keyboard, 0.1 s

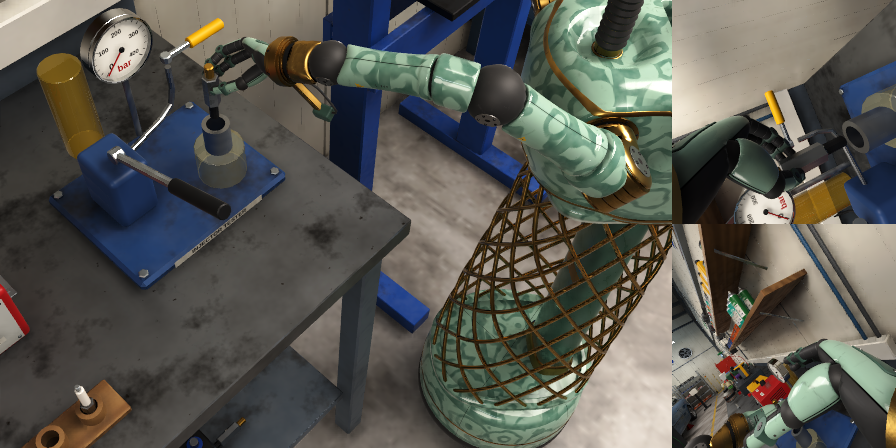R 21 644 973, -25 8 -96, -97 -9 25, 81, tips 13 -10 103, 18 89 104, 3 90 105. L -154 792 808, -84 50 -18, 22 2 -98, 15, tips 16 -27 103, 19 -55 106, 5 -54 105. Camera 1011, 2 82 58, 100 -2 0

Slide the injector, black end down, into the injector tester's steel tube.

L> x15
